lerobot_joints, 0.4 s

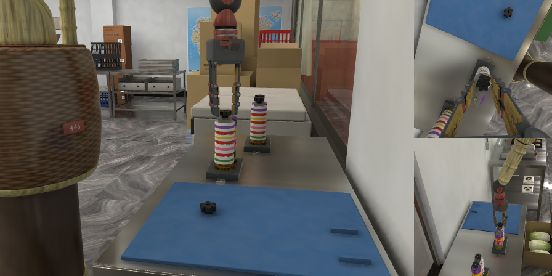R joints -36 19 42 92 0 26 -101, 450 304 192, 1 0 -100, -68 -73 -1, 41. Torso joints 490. Base. Camera 935 -570 361, -51 82 -25, 85 53 0
{"j1.pos": -35.8, "j2.pos": 18.9, "j3.pos": 42.5, "j4.pos": 92.2, "j5.pos": -0.1, "j6.pos": 25.8, "j7.pos": -100.9, "grip.pos": 31, "t1.pos": 490.4, "forward.pos": 0.0, "left.pos": 0.0, "turn_left.pos": 0.0}

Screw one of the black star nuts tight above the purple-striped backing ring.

{"j1.pos": -35.9, "j2.pos": 19.2, "j3.pos": 42.3, "j4.pos": 92.0, "j5.pos": 0.1, "j6.pos": 26.1, "j7.pos": -133.2, "grip.pos": 0, "t1.pos": 490.4, "forward.pos": 0.0, "left.pos": -0.1, "turn_left.pos": 0.0}
